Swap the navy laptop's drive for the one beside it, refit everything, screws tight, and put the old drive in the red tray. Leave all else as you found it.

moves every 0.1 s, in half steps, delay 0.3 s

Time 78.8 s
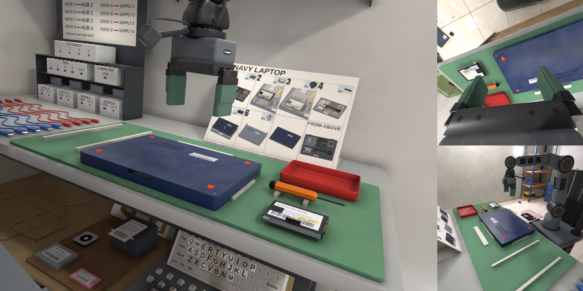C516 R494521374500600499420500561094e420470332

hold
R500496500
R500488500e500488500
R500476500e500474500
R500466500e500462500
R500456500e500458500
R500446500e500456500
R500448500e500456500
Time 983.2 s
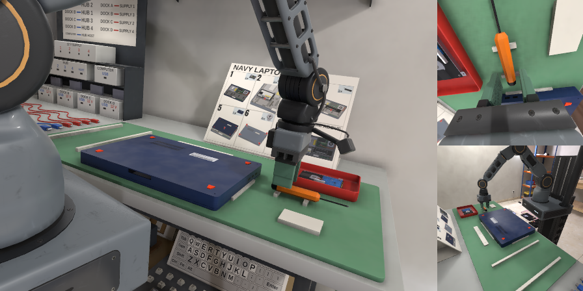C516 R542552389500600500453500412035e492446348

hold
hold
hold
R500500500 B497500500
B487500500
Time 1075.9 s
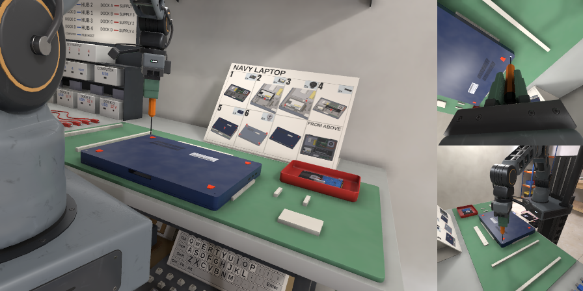C516 R457529454500600499495501600018e453453374

R507506508500624500500
R507506505500626500500
R508506502500616500500
R505506502500574500500
R503506501500530500500
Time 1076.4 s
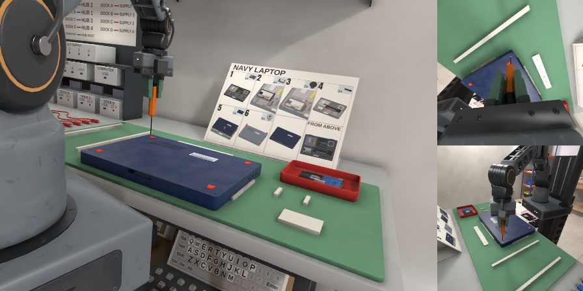C516 R458529456500600500588500548018e453454375

hold
hold
R502500499
R500494500501492497500
R497492499501450497500
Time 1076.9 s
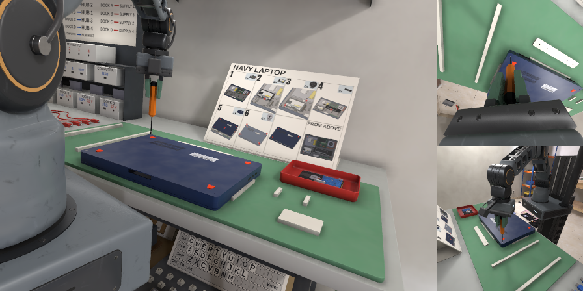C516 R459529456499600500599501516018e453454375

R496494497500404500500
R495500496500382500500
R497500495500378500500
R496500493500378500500
R498498492500376500500
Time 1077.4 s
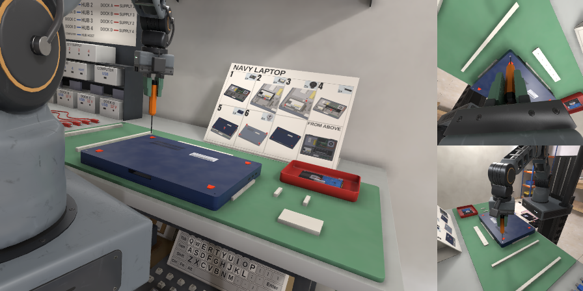C516 R458528456500600500574500567018e453453375

R501500493500376500500
R501500493500378500500
R503500494499378498500
R504500495499376498500
R506500494500376500500
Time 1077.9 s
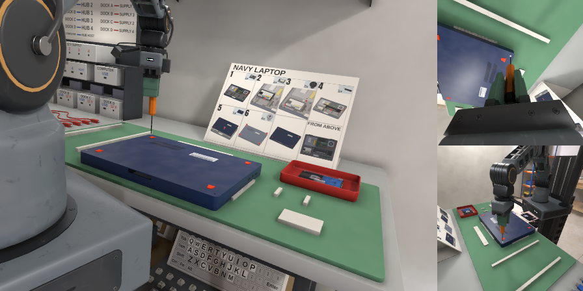C516 R458528454500600500472500596018e453452374

R507500496500378500500
R508498498500378500500
R507498501500376500500
R507500501500376500500
R505500502502378499500
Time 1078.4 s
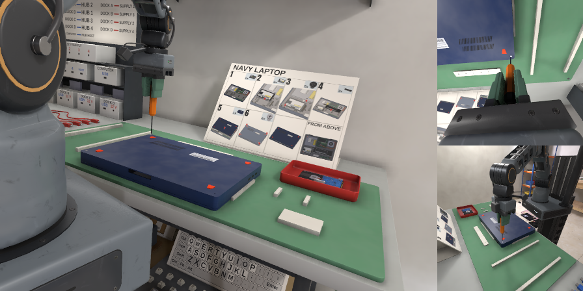C516 R459528453500600500401500517018e453451373

R506500503502378499500
R506500506500376500500
R504500507500376500500
R501500506500378500500
R499498507502378499500
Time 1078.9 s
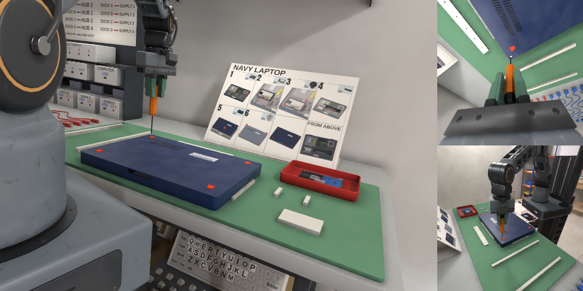C516 R461528454500600500442500418018e454452373

R499500507502376499500
R497500506502376499500
R496500505499376498500
R496498505499378498500
R495500503500386500500
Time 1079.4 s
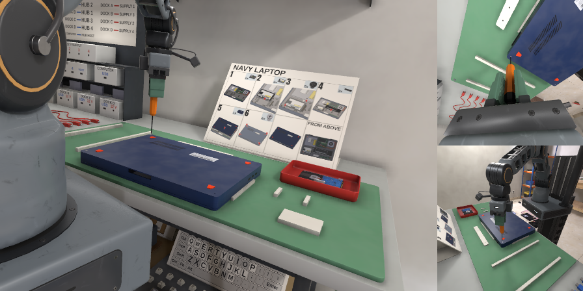C516 R461528455500600500549500413018e454453375

R497504502501426502500
R498508501500480500500
R503508498500546500500
R505504497500594500500
R507506496500618500500
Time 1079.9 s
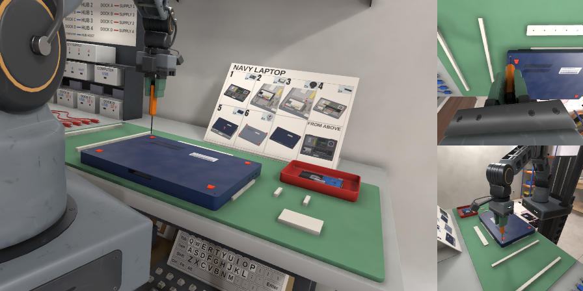C516 R460529456500600500595500469018e454454375

R504506495500624500500
R503506494500626500500
R503506494500626500500
R502506495500626500500
R499506494500626500500
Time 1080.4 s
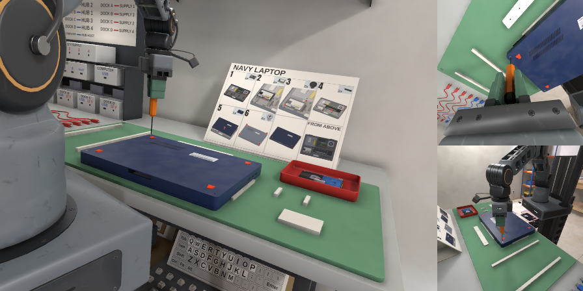C516 R461529455500600500527500404018e454453375

R499506494500626500500
R497506495500626500500
R495506496500624500500
R494506497500624500500
R495506498500626500500
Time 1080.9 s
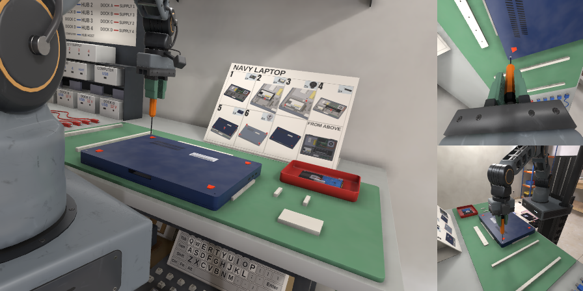C516 R460529453500600500425500434018e454452373

R494506501500626500500
R495506503500626500500
R495506503500624500500
R496506505500624500500
R497506506500626500500
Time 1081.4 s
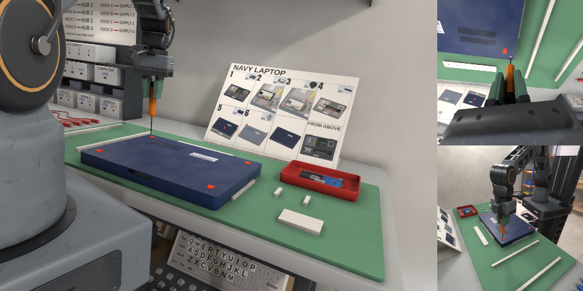C516 R459529453500600500408500539018e453451373

R498506508500626500500
R499506507500626500500
R502506508502626499500
R504506507502626499500
R504506507500624500500
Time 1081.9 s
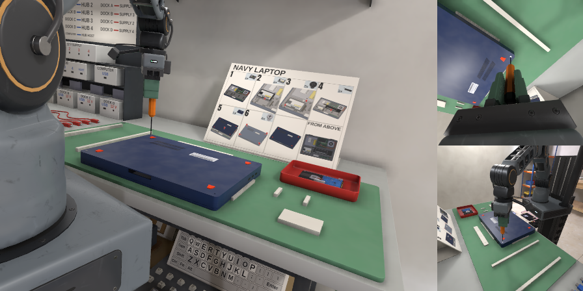C516 R457529454500600499495501600018e453453374

R506506506500624500500
R507506505500626500500
R506506503502618499500
R505506502500576500500
R503506501500530500500
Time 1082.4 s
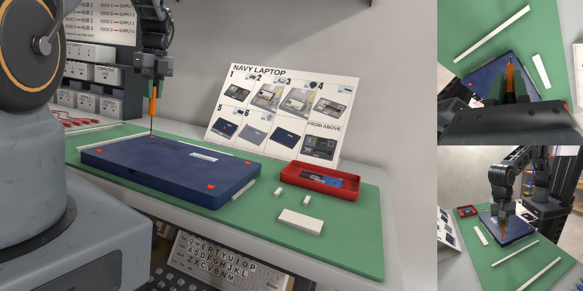C516 R458529456500600500588501548018e453454375

hold
hold
R503500501
R500494500500494500500
R499492498502454499500
R496494497502412499500
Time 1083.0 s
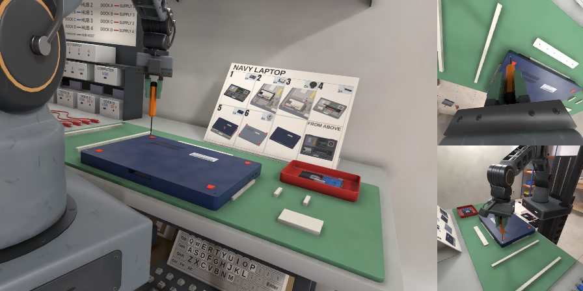C516 R459529456500600500599500517018e453454376

R495500496500390500500
R495500496499388498500
R496500493500386500500
R496498493500386500500
R499500494500386500500
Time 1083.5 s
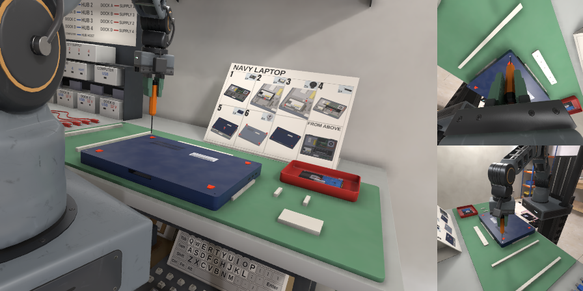C516 R458528456500600500570500572018e453453375

R502500495500386500500
R503500494500386500500
R503498494500386500500
R503500494500386500500
R506500494500386500500
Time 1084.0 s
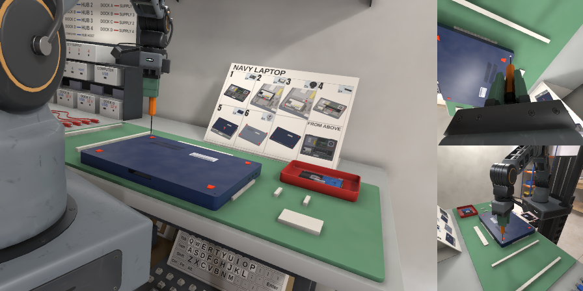C516 R458528454500600500473500596018e453452374

R508500498502386499500
R506498499502386499500
R506500499499386498500
R507500501499386498500
R506500503500386500500
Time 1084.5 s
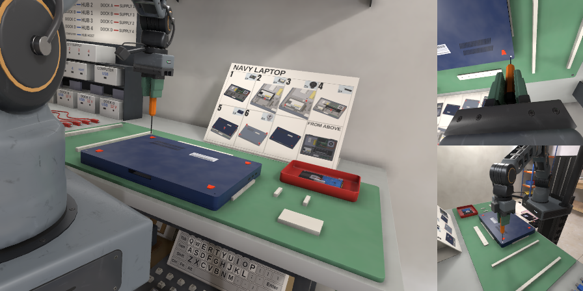C516 R459528453500600500403500526018e453451373

R506498503500386500500
R505500504500386500500
R503502505500394500500
R502506503502432499500
R501506502502474499500
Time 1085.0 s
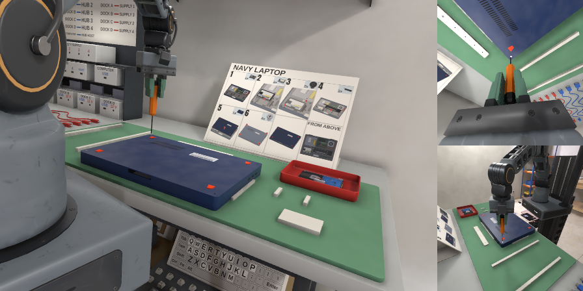C516 R461528453500600500429500430018e454452373

R500504500
hold
hold
R498504497500550500500
R497506495500600500500
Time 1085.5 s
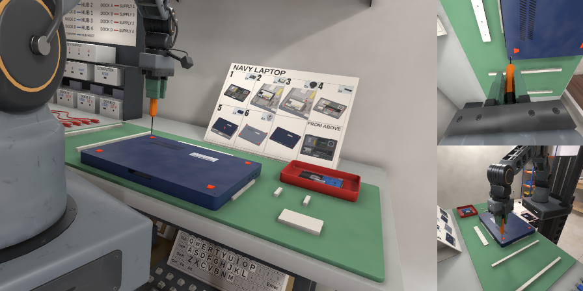C516 R461529454500600500462500407018e454452374

R494508494499622503500
R493508495499624503500
R494508497499624503500
R492506498498624501500
R493506499499624503500
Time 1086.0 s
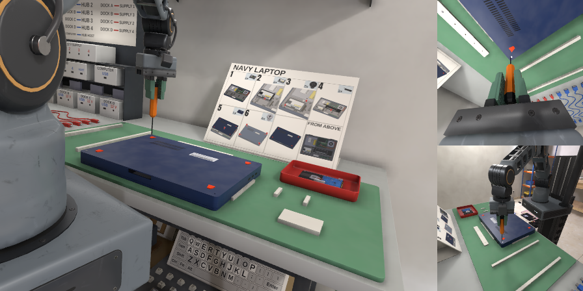C516 R460529453500600500412501452018e454451373

R494506501499620503500
R494506501499602503500
R495506503498580501500
R497506502498568501500
R497506502499568503500
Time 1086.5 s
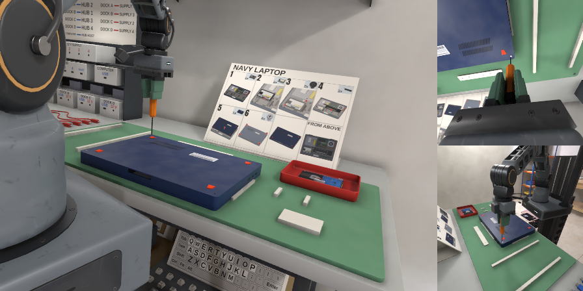C516 R459529453500600501421500562018e453451373

R497506502499568503500
R497506502499566503500
R497508504498566501500
R499506503499566503500
R499506503499566503500
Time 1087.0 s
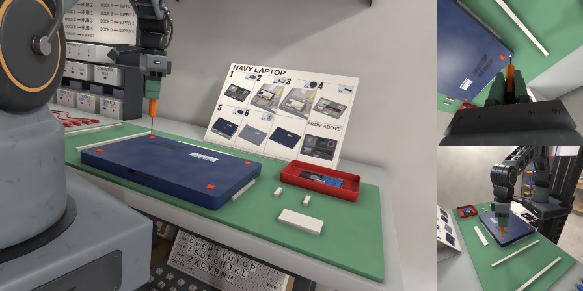C516 R458529454501600500471500596018e453452374

R499506503501566502500
R499508503498568501500
R499508503498568501500
R501506502499566503500
R501506502501566502500
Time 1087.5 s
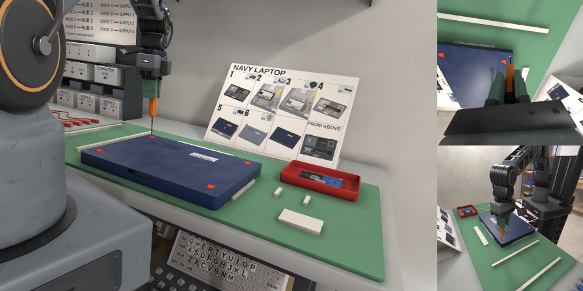C516 R458529455501600500530499595018e453453375

R501508502499566503500
R502508503498566501500
R501508502498568501500
R503508501499568503500
R503508501499566503500
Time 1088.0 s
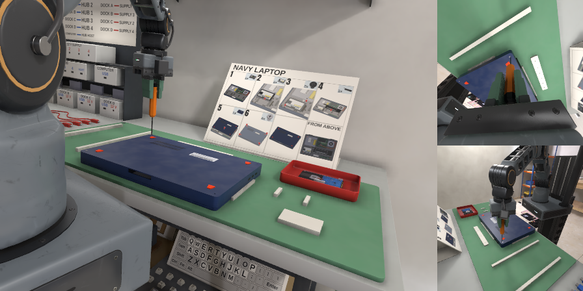C516 R458529456501600500578499562018e453454375

R503508501499562503500
R502508499498540501500
hold
hold
hold
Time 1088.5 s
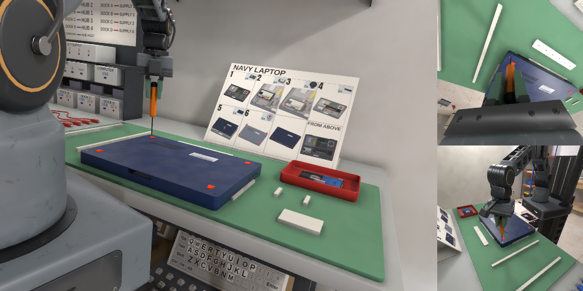C516 R459529456501600500599499514018e453454376

R499504498
R499500498
R499494498
R496490497500492500500
R495490498500452500500
R496496497500406500500
R495500496500382500500
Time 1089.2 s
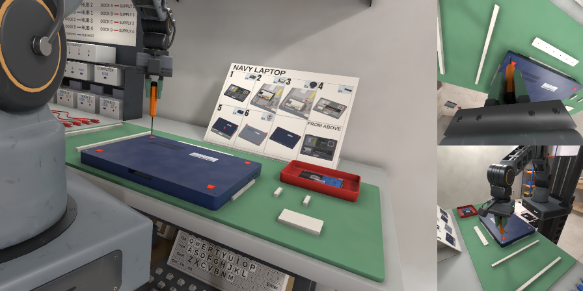C516 R459528456501600500599500515018e453454375

R494500494500378500500
R496498493500378500500
R499498494500376500500
R501500493500376500500
R501500493500378500500
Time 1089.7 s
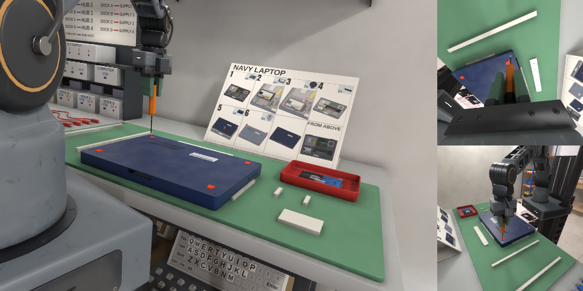C516 R458528455500600500541500591018e453452374

R503500494500378500500
R505500493499376498500
R506500494499376498500
R505498497500378500500
R506498499500378500500
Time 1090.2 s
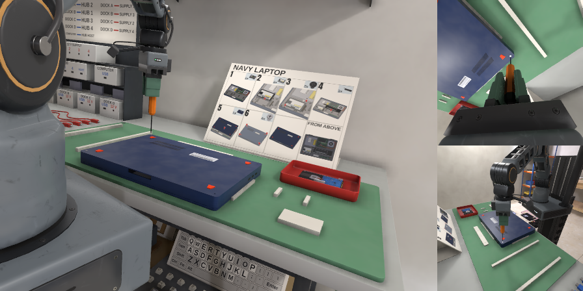C516 R458528453500600500436500577018e453451373

R509500500500376500500
R507500501500376500500
R508500502500378500500
R506500503502378499500
R505500504502376499500
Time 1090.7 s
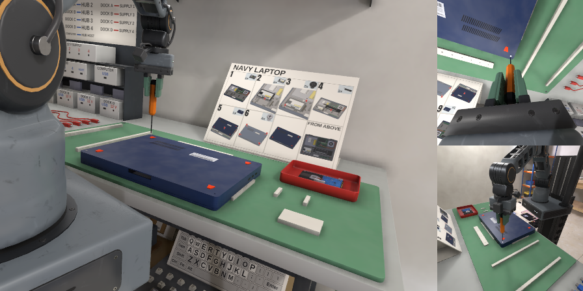C516 R460528453500600500403500476018e454451373

R503500505500376500500
R502500508499376498500
R500500509500376500500
R498500505500378500500
R498500505502378499500
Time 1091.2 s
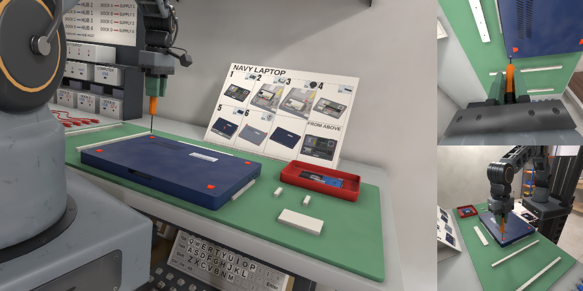C516 R461528454500600500480500402018e454452374

R497498506502376499500
R494498506500376500500
R493500504500386500500
R497502502500428500500
R500500500500472500500
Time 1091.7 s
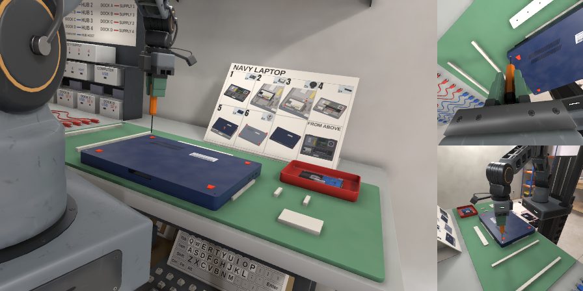C516 R460528456500600500579500439018e454453375

hold
hold
R500500500500500500500
hold
hold
hold
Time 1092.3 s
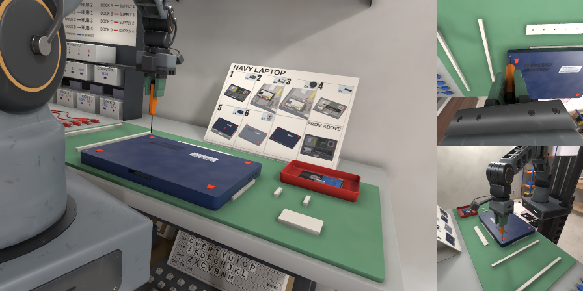C516 R460528456500600500595500468018e454454375

R499502498
hold
R499504498
R500506500
R500508500
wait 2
R503504498500548500500
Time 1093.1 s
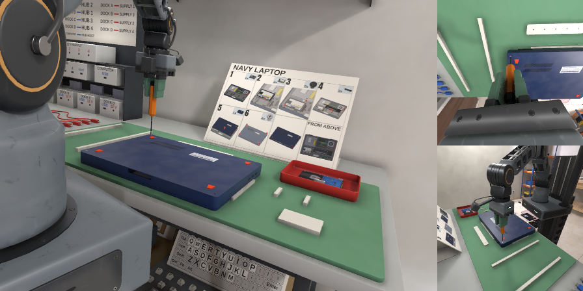C516 R460529456500600500595500468018e453454375

R505506497500598500500
R507508496500622500500
R506508494500624500500
R503508494500626500500
R502508492498626501500
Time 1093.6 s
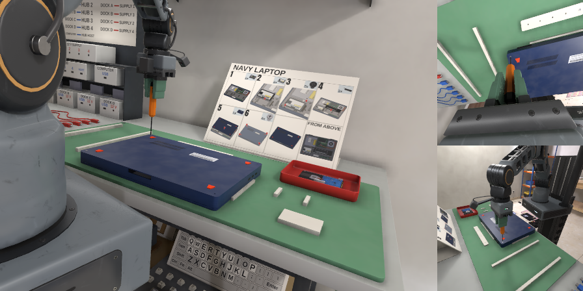C516 R460529456500600500572500431018e454453375

R501508493498624501500
R499508494498620501500
R497508495498602501500
R497508495498580501500
R498508497500568500500
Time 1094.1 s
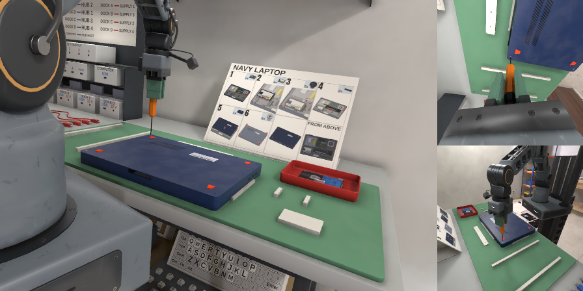C516 R461529454500600501479500402018e454452374

R498508497497566499500
R496508497497566499500
R496508497498566501500
R496508497500566500500
R496508497498566501500
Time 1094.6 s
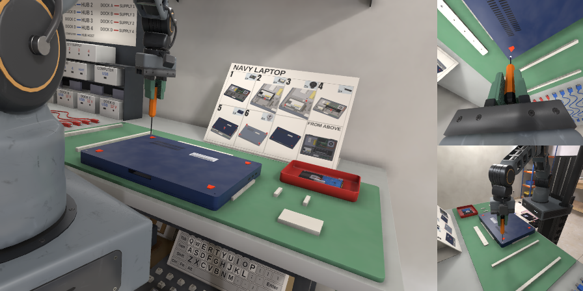C516 R460529453500600500415500447018e454451373

R501500502500500500500
hold
hold
hold
hold
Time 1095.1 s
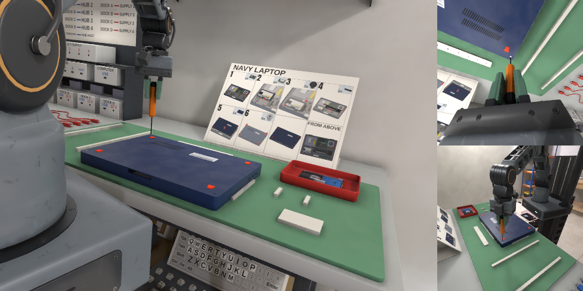C516 R460529453500600500403500475018e454451373

R500500500
R500496500
R503488501500494500500
R522478499500458500500
R551476497500420500500
R581484494500402500500
R603494491499400498500
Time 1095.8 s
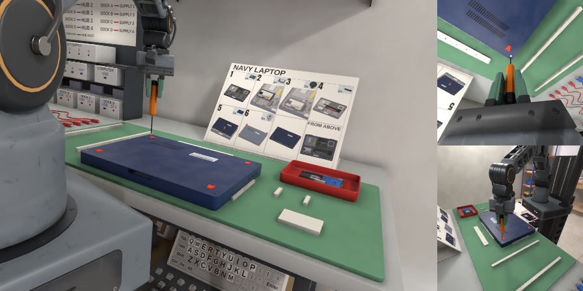C516 R461527453500600500407500463018e454450372

R613500490499398498500
R614500491501396497500
R612500492502396499500
R608502493502398499500
R591512495499398498500
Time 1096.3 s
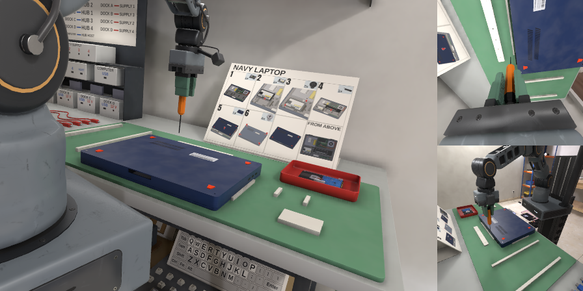C516 R487525451500600500473500404018e465452372

R569524496499398498500
R538532499501398497500
R516530500502404499500
R503518501500438500500
R499506503500476500500
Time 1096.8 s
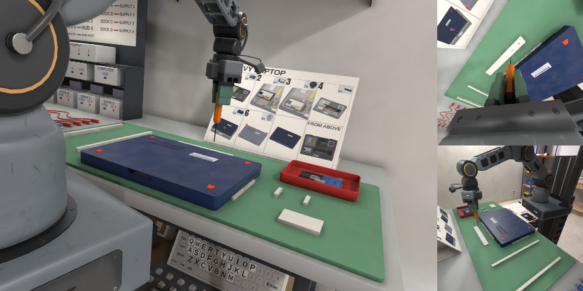C516 R508529449500600500561500421018e475459374

hold
R500500500
hold
hold
hold
hold
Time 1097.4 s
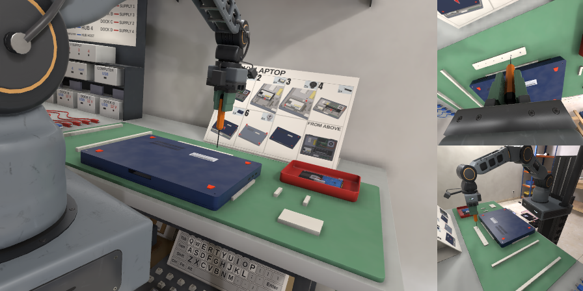C516 R508532449500600500580500440018e476460374

R500504500
R499508498
R499510498
R502508499
R502508499
R500506500
hold
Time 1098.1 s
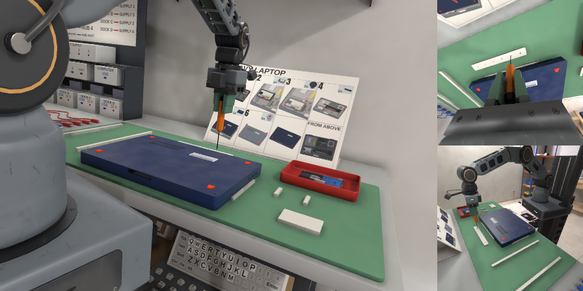C516 R508533449500600500580500440018e476460374

R498498501
R500496500
R500494500
R500492500
R500490500
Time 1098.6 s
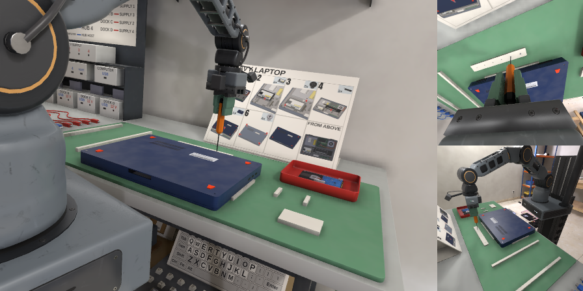C516 R508534449500600500580500440018e476460375

R500486500
R500484500
R500488500
hold
hold
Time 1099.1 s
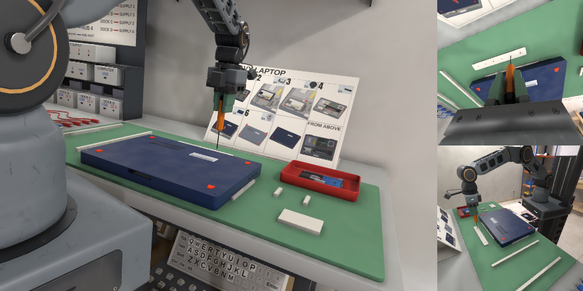C516 R508531449500600500580500440018e475459374

hold
R501480486500502500500
R501462470500504500500
R500466459500506500500
R501486456500506500500
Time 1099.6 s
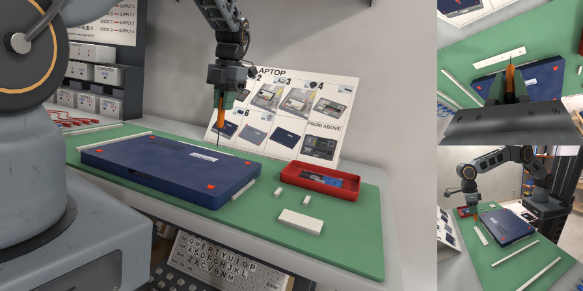C516 R508529448500600500580500440018e475458373

R499498457
R498496455500504500500
R500498454498506501500
R501498456498506501500
R502500458500506500500
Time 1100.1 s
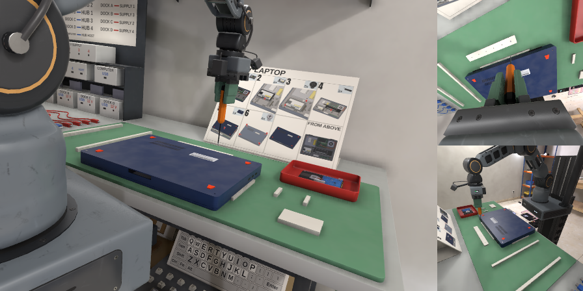C516 R508525437500600501577500437018e473447364

R499498457500506500500
R499498457500506500500
R501498456500506500500
R501498456500506500500
R501498456498506501500
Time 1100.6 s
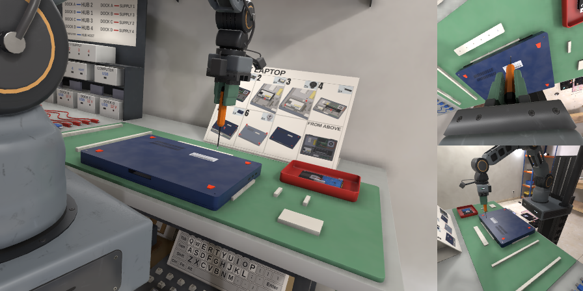C516 R508525426500600501574500432018e472440357

R500500459
R501500456500504500500
R501498456500506500500
R499498457500506500500
R499498457500506500500
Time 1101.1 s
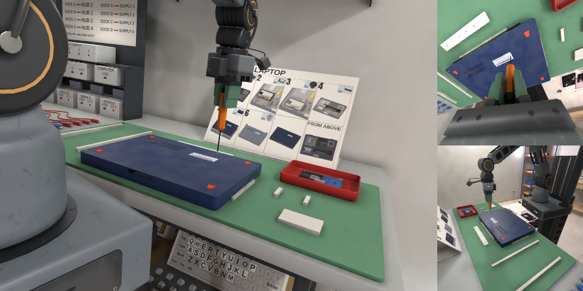C516 R508524414500600500570500429018e470435349

R501498456500506500500
R501498456498506501500
R501500456497506499500
R499500457499506498500
R499498457500504500500
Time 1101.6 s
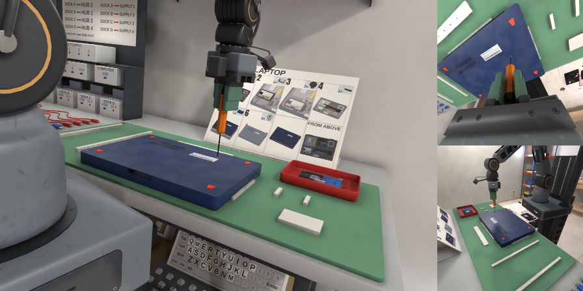C516 R508524403500600501566501425018e468431342

R499498457500504500500
R502498458500506500500
R501500456500506500500
R501500456498506501500
R499498457498506501500
